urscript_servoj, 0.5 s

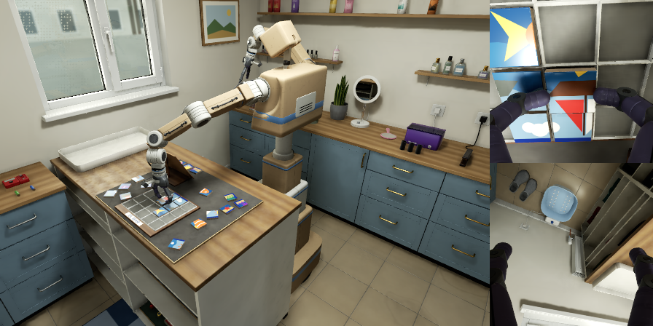R joints 130 17 -97 89 -84 25 51, 439 -134 1247, 27 11 -96, -39 92 0, 126, tips 0 -74 146, 0 74 147. L joints 50 83 -94 42 -53 28 -122, 150 748 875, 0 0 -100, 100 0 0, 42, tips 0 30 131, 0 -29 131. Torso joints 595. Base. Camera -882 1332 1675, 59 -66 -47, -75 -67 0
servoj([2.2698, 0.3042, -1.6901, 1.5567, -1.4685, 0.4318, 0.8892]) # right
rq_move(0) # right
set_thumb([0.000, -0.074, 0.146]) # right
set_index([0.000, 0.074, 0.147]) # right
servoj([0.8641, 1.4478, -1.6347, 0.7319, -0.9275, 0.4830, -2.1225]) # left
rq_move(169) # left
set_thumb([0.000, 0.030, 0.131]) # left
set_index([0.000, -0.029, 0.131]) # left
set_torso([0.595])
set_base([0.000, 0.000, 0.0000])

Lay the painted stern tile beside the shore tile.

servoj([0.8548, 1.4384, -1.6367, 0.7224, -0.9168, 0.4891, -2.1176]) # left
rq_move(163) # left
set_thumb([0.000, 0.033, 0.131]) # left
set_index([0.000, -0.031, 0.131]) # left
set_base([0.000, 0.000, -0.0003])
